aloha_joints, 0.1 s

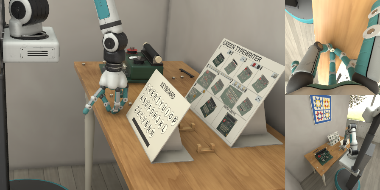R joints 41 27 132 1 20 4, 344 -247 15, 1 0 -100, 69 -72 0, 12, tips 0 -14 147, 112 -36 130, 8 10 147, -8 12 147, -113 -36 129. Torso joints 669. Base. Camera 26 -1667 580, 27 90 -33, 96 -27 7
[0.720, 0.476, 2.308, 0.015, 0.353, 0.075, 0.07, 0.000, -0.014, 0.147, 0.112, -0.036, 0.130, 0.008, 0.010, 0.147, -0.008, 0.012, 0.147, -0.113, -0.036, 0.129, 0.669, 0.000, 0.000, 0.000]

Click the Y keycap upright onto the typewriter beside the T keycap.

[0.717, 0.473, 2.312, 0.015, 0.354, 0.076, 0.00, 0.000, -0.010, 0.145, 0.106, -0.035, 0.134, 0.005, 0.006, 0.145, -0.005, 0.008, 0.145, -0.108, -0.035, 0.133, 0.669, 0.000, 0.000, 0.000]
